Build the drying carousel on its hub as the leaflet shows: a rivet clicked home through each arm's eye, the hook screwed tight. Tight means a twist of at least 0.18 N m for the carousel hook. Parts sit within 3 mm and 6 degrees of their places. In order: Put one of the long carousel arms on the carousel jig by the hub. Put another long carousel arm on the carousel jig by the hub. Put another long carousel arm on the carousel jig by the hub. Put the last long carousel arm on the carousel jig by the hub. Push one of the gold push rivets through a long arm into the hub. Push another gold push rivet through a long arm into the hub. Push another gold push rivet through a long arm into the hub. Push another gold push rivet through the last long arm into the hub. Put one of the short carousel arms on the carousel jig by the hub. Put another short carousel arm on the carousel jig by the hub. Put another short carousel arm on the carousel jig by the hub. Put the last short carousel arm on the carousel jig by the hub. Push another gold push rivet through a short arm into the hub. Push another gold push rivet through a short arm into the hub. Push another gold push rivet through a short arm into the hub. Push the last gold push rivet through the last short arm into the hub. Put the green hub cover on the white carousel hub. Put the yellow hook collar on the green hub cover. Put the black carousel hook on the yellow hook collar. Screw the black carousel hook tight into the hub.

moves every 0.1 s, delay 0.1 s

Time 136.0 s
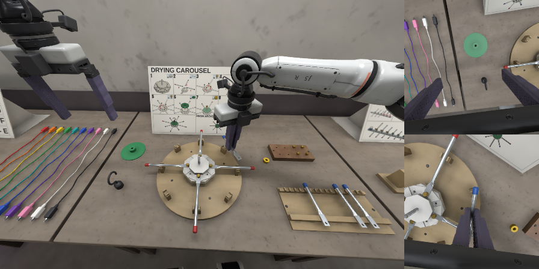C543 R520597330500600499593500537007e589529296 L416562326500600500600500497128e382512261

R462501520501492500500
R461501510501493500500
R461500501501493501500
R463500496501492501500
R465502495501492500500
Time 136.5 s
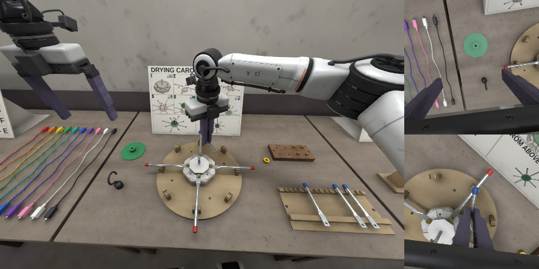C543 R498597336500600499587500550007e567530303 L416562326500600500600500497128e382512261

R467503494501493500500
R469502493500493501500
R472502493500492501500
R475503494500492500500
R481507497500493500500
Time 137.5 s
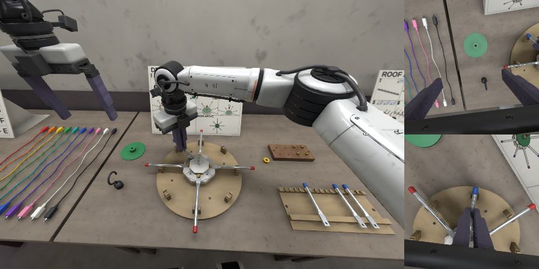C543 R477603331500600500573500568007e547534303 L416562326500600500600500497128e382512261

hold
hold
R500500499
hold
hold
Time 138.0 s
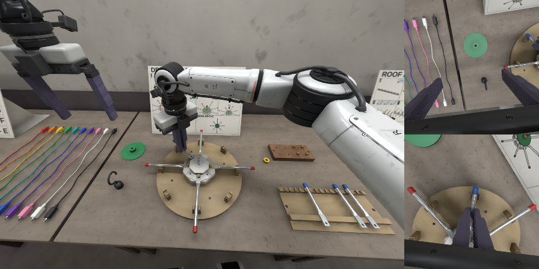C543 R477604331500600500573500568007e547534303 L416562326500600500600500497128e382512261

R500501500
R500502499
R500504499
R501504500
R501503500
R500502499
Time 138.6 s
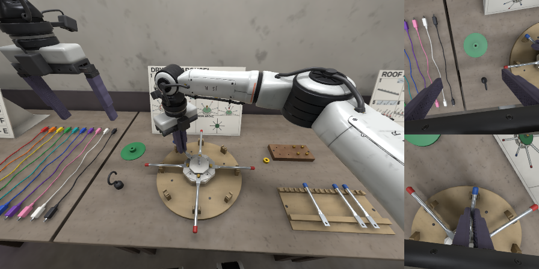C543 R477605331500600500573500568007e547535303 L416562326500600500600500497128e382512261

R500502499
hold
hold
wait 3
R500500501
R500501501
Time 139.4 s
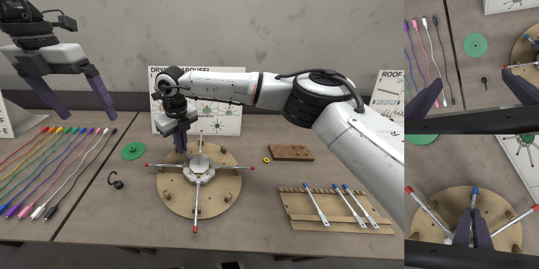C543 R477606331500600500573500568007e547535303 L416562326500600500600500497128e382512261

R500502500
R501502500
R501502500
hold
R500501500
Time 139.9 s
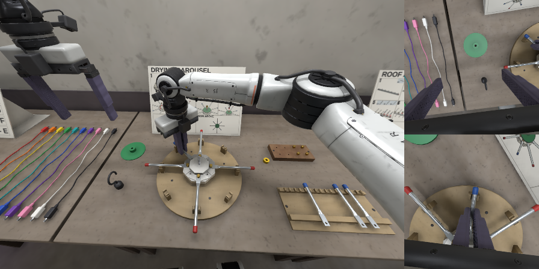C543 R477607331500600500573500568007e547536303 L416562326500600500600500497128e382512261

hold
hold
R500500501
hold
R500500501
hold
hold
R500501501500500500514
R500501501500500500512
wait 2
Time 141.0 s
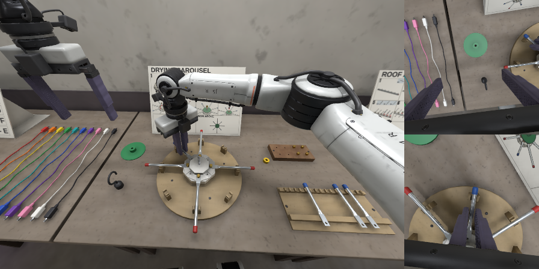C543 R477607331500600500573500568021e547536303 L416562326500600500600500497128e382512261

hold
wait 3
R499497500
R499493500
R499489500
R499486500
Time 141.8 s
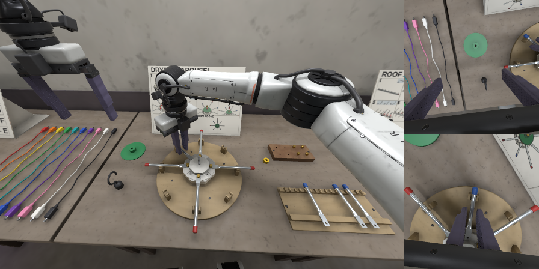C543 R477605331500600500573500568019e547535303 L416562326500600500600500497128e382512261

R499483502500501500500
R501483504500502500500
R510488504500504500500
R520493502500506500500e519492501
R527496500500507500500
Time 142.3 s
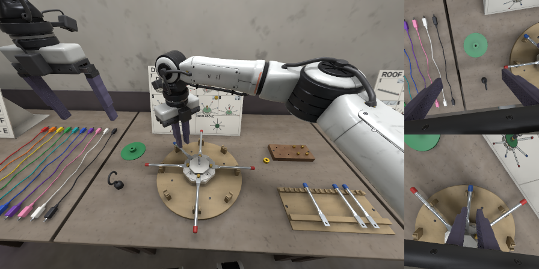C543 R480598333500600500576500565019e548531303 L416562326500600500600500497128e382512261

R531499499500507500500
R534500499500507500500
R536499499499507500500
R538498498499506499500
R540497496499506499500
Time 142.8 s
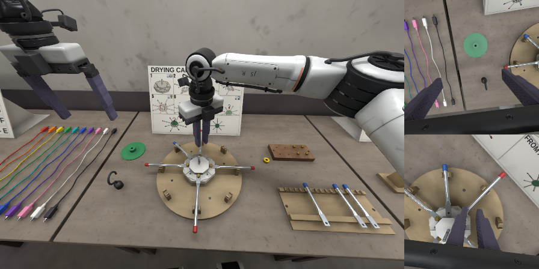C543 R498596333499600500584500554019e565529303 L416562326500600500600500497128e382512261

R542498492500507500500
R543498487500507500500
R542499481499506499500e541497484
R541500476499506499500e540497481
R540501474499507500500e540500479
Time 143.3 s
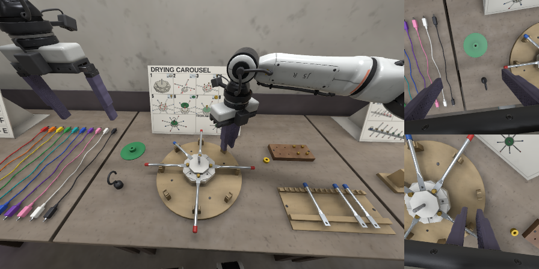C543 R521595326500600501590500544019e588528297 L416561326500600500600500497128e382512261

R539502474499507500500
R538502475499507499500
R538503475499507499500
R538503476499506499500
R538504477499506500500
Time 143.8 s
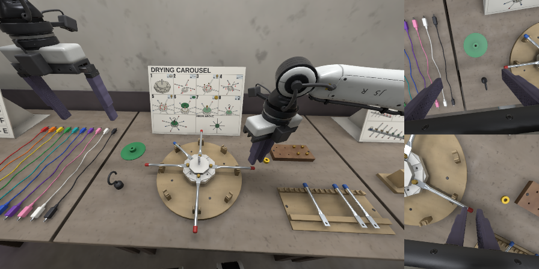C543 R542597312500600501595500531019e610530283 L416562326500600500600500497128e382512261

R537503477499507500500
R537501477499507499500
R535501477499506499500
R534503477499506500500
R533503478500507500500
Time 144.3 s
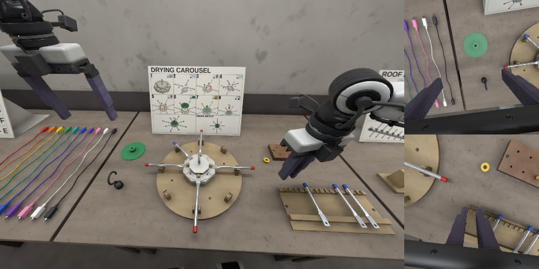C543 R562598300499600500598500520019e626535263 L416562326500600500600500497128e382512261

R533502479500507499500
R531503481499507499500
R527505482499507499500
R521511486499506499500
R514517490500506500500
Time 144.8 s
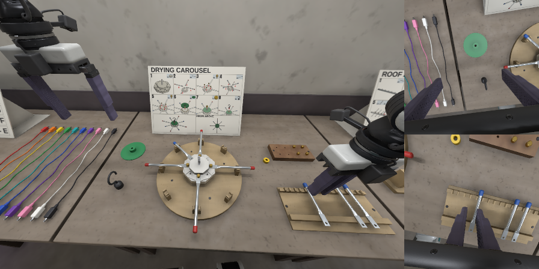C543 R578600289500600500600500506019e634540241 L416562326500600500600500497128e382512261

R507520495500507500500
R502520499500506500500
R500518501500504500500
R500514502
R499510501
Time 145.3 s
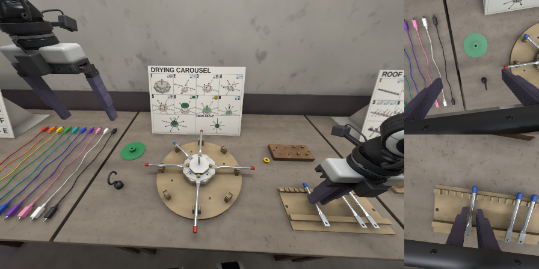C543 R581610287500600500600500496019e635542234 L416562326500600500600500497128e382512261

R499507501
hold
R500501500
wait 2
R500500500500500500481
hold
